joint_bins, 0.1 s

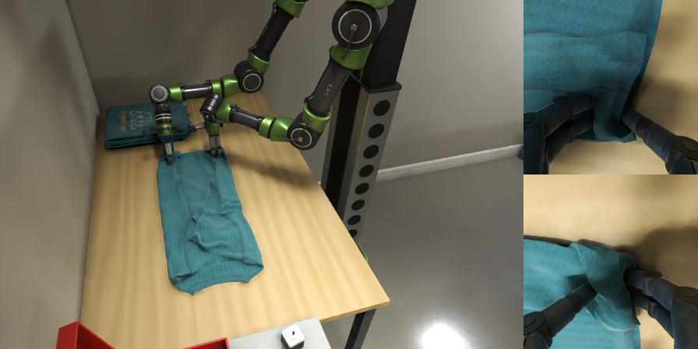R joints -1 23 68 43 -90 90, 608 -132 838, 1 5 -100, 1 -100 -5, 28, tips 0 -22 145, 12 20 146, -12 25 146. L joints -40 11 86 29 -73 127, 431 -130 839, 0 5 -100, 0 -100 -5, 27, tips 0 19 146, 12 -26 147, -12 -25 147. Torso joints 679. Base. Camera 590 1080 1716, -22 -74 -64, -96 28 1

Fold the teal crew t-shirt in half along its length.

128 128 127 128 129 128 41 128 129 128 128 126 128 128 127 128 128 128 128 128 128 128 37 128 127 128 128 128 128 128 129 128 128 128 128 128
